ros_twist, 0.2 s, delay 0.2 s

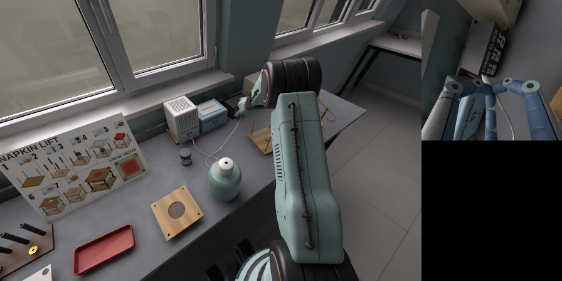R 583 -423 124, 62 -32 -72, -71 17 -68, 2, tips 0 -6 131, 9 4 133, -9 3 133. Base. Camera 41 165 720, 56 -39 -74, -57 -82 0

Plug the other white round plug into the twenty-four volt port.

twist: {linear: {x: -0.019, y: -0.124, z: -0.046}, angular: {x: -0.18, y: 0.14, z: 0.62}}
gripper: {position: 0.000}
thumb: {thumb_x: 0.000, thumb_y: 0.000, thumb_z: 0.000}
index: {index_x: 0.000, index_y: 0.000, index_z: 0.000}
middle: {middle_x: 0.000, middle_y: 0.000, middle_z: 0.000}
cmd_vel: {linear: {x: 0.000, y: 0.000}, angular: {z: 0.00}}
